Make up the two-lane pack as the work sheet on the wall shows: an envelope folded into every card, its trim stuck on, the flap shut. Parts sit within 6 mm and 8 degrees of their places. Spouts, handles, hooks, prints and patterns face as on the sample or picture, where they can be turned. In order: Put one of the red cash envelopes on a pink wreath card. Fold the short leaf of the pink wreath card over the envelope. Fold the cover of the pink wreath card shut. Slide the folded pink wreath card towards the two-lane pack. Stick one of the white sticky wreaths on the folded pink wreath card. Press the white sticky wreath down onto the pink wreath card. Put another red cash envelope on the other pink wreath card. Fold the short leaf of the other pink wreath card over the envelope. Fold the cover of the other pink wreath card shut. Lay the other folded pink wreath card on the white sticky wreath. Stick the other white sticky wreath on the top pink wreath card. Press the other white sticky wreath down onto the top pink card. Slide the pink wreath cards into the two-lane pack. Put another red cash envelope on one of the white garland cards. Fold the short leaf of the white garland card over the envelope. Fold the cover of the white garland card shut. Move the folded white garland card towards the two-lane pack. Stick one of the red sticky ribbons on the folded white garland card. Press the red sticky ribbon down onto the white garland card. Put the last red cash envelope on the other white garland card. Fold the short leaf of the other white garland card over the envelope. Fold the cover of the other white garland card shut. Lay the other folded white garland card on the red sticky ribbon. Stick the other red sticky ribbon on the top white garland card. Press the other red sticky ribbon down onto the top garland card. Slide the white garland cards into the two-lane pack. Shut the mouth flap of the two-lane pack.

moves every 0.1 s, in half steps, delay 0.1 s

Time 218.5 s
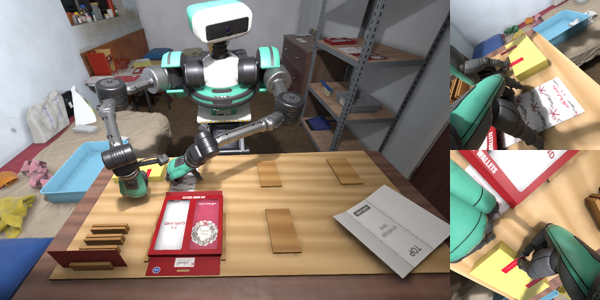C537 R422629374480552583499585447000t515539624i517550625m506543570r490540562l479540556e396570422 L454633379500598521600501496072t515512623i515394624m506457574r490460566l478459558e549586411

Rm500500497r500501497l500500498
Rm500500497l500500498
Ll500501501
R500498500m500500497r500501498l500501498 L500498500
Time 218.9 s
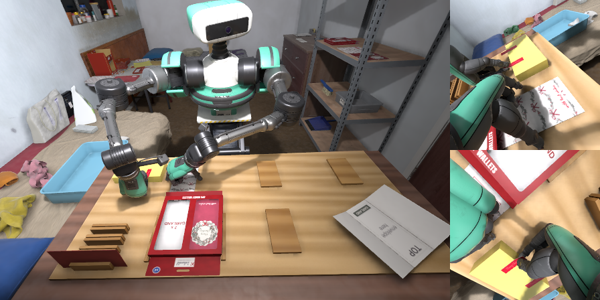C537 R422629374480552583499585447000t515539624i517550625m506544566r490541558l479540553e396570422 L454633379500598521600501496071t515512623i515394624m506457574r490460566l478460559e549586411

R500496500 L502492500
R502492500 L504482499498500500500
R502492500m500501499r500501499l500501499 L517472493496500501500
R500492500 L540466481489500498500
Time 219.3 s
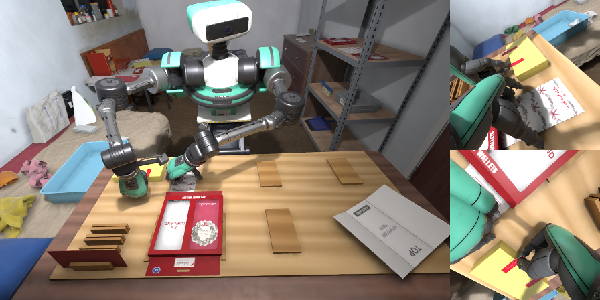C537 R422628374480552583499585447000t515539624i517550625m506544563r490542557l478541551e396569422 L455631379500598520600501496071t515512623i515394624m506457574r490460566l478461560e551585411

R500494500 L570466468483498497500
L599470458477500496500e578472508
L615478449473500494500e587472514
L617480449472500492500e582476519
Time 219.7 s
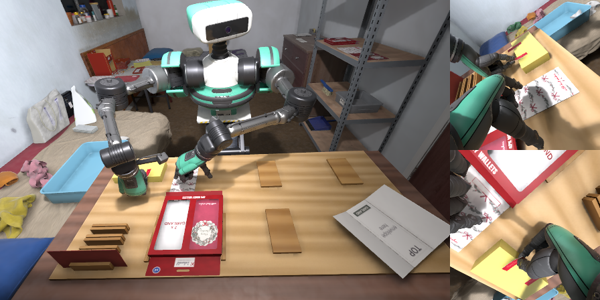C537 R422627374480552583499585447000t515539624i517550625m506544563r490542556l478542551e396569422 L470625372502600507600498496071t515512623i515394624m506457574r490460566l478461560e565580412

Rt502511497r499501499 L599484458477500494500e566484520
L570488470483500495500
L540492481489500498500
L517496491
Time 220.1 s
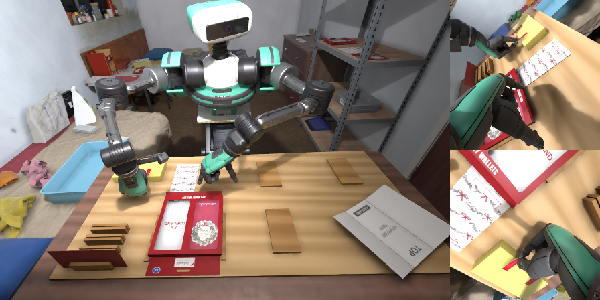C537 R422627374480552583499585447000t515539624i517550625m506545563r490543556l478542551e396569422 L488622363506600493600494497071t515512623i515394624m506457574r490460566l478461560e575577416

hold
hold
hold
R500488502
